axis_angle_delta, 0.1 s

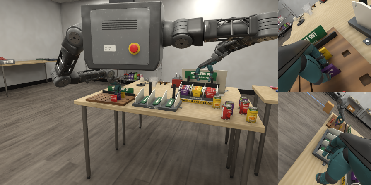R 373 -398 237, 0 0 -100, 14 99 0, 49, tips 15 15 124, 21 79 126, 4 79 125, -13 79 122. L 541 230 56, 0 0 -100, -98 18 0, 7, tips 15 -34 125, 24 -55 126, 7 -57 126, -10 -40 66. Base. Camera -834 -244 431, 95 21 -24, 21 -98 0

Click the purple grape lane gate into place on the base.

right position: 0.0 0.0 0.0; gripper: 4.9; thumb: 0.0 0.0 0.0; index: 0.0 0.0 0.0; middle: 0.0 0.0 0.0; ring: 0.0 0.0 0.0
left position: 0.0 0.0 0.0; gripper: 0.0; thumb: 0.4 -3.5 -1.7; index: -0.4 1.5 -0.8; middle: -0.1 1.7 -0.9; ring: 0.0 0.0 -0.3
